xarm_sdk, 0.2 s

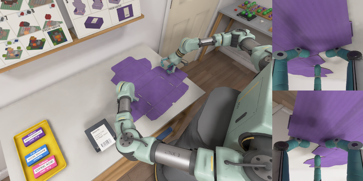R 517 -379 810, 36 21 -91, 17 94 28, 44, tips 0 -30 133, 26 15 132, -26 15 132. L 606 -7 810, 23 -35 -91, 27 92 -28, 45, tips 0 31 133, 26 -15 133, -26 -15 133. Base. Camera 278 428 1624, 31 -51 -80, -84 -54 2
right.set_servo_cartesian([516.8, -378.9, 810.2, 162.7, 17.8, 164.1])
right.set_gripper_position(263)
right.move_thumb(0.0, -30.4, 133.0)
right.move_index(26.0, 14.7, 132.4)
right.move_middle(-26.0, 14.6, 132.4)
left.set_servo_cartesian([605.9, -7.0, 809.8, -162.7, 17.6, 169.2])
left.set_gripper_position(267)
left.move_thumb(0.0, 30.8, 132.5)
left.move_index(26.1, -15.3, 132.6)
left.move_middle(-26.0, -14.8, 132.5)
base.move(0.0, 0.0, 0.0)

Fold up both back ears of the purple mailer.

right.set_servo_cartesian([488.6, -377.3, 809.5, 162.5, 17.6, 161.1])
right.set_gripper_position(270)
right.move_thumb(0.0, -31.6, 132.8)
right.move_index(26.1, 14.9, 132.3)
right.move_middle(-26.1, 14.9, 132.3)
left.set_servo_cartesian([596.0, -10.6, 808.3, -162.6, 17.7, 166.2])
left.set_gripper_position(271)
left.move_thumb(0.0, 31.4, 133.4)
left.move_index(25.9, -15.0, 133.1)
left.move_middle(-26.0, -15.0, 132.8)
base.move(-0.1, -0.2, 0.0)
